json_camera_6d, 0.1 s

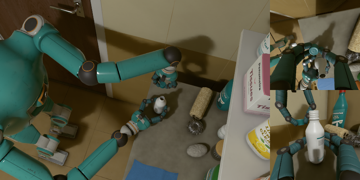R 110 63 1237, 75 -60 28, 66 69 -29, 38, tips 0 -27 144, 12 28 146, -12 28 146. L 125 -25 1225, -4 42 91, 88 45 -17, 16, tips 0 16 145, 12 -17 146, -12 -18 146. Camera 1215, 2 -41 -91
{"right": {"position": [0.110, 0.063, 1.237], "rotation": [0.021, -0.403, -0.915, 0.662, 0.691, -0.289], "gripper": 0.038, "thumb": [0.000, -0.027, 0.144], "index": [0.012, 0.028, 0.146], "middle": [-0.012, 0.028, 0.146]}, "left": {"position": [0.125, -0.025, 1.225], "rotation": [0.475, -0.792, 0.383, 0.879, 0.445, -0.170], "gripper": 0.016, "thumb": [0.000, 0.016, 0.145], "index": [0.012, -0.017, 0.146], "middle": [-0.012, -0.018, 0.146]}}

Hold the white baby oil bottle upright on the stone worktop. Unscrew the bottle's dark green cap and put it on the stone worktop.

{"right": {"position": [0.110, 0.063, 1.237], "rotation": [0.021, -0.403, -0.915, 0.662, 0.691, -0.289], "gripper": 0.023, "thumb": [0.000, 0.001, 0.133], "index": [0.012, 0.002, 0.137], "middle": [-0.012, 0.003, 0.138]}, "left": {"position": [0.125, -0.021, 1.267], "rotation": [0.600, -0.719, 0.351, 0.799, 0.557, -0.226], "gripper": 0.002, "thumb": [0.000, -0.012, 0.129], "index": [0.012, 0.005, 0.136], "middle": [-0.012, 0.007, 0.136]}}
